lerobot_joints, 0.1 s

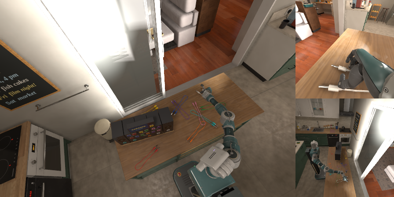R joints 69 42 -84 37 -141 44 -62, 744 -524 865, 55 4 -83, 9 -100 1, 25, tips 16 18 107, 17 73 108, 6 44 75, -10 40 66, -21 39 60. Torso joints 708. Base. Camera 100 246 2213, 53 -9 -84, -39 -91 -14
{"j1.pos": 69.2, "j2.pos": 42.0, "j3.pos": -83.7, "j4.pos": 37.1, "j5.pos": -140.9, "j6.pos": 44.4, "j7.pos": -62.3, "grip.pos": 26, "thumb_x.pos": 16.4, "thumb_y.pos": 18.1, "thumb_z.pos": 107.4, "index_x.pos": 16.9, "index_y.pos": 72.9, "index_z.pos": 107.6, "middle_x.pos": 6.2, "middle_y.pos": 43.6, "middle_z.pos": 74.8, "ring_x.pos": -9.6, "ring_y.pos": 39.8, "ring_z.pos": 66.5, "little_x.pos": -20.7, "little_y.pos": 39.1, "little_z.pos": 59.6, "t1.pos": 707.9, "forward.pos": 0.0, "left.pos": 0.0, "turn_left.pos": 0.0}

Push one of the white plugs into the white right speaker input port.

{"j1.pos": 69.0, "j2.pos": 41.4, "j3.pos": -83.6, "j4.pos": 35.9, "j5.pos": -140.8, "j6.pos": 43.8, "j7.pos": -62.6, "grip.pos": 16, "thumb_x.pos": 17.0, "thumb_y.pos": 24.8, "thumb_z.pos": 106.0, "index_x.pos": 17.2, "index_y.pos": 69.0, "index_z.pos": 107.3, "middle_x.pos": 6.2, "middle_y.pos": 43.6, "middle_z.pos": 74.9, "ring_x.pos": -9.7, "ring_y.pos": 39.7, "ring_z.pos": 66.4, "little_x.pos": -21.3, "little_y.pos": 39.1, "little_z.pos": 59.7, "t1.pos": 707.9, "forward.pos": 0.0, "left.pos": 0.0, "turn_left.pos": 0.0}
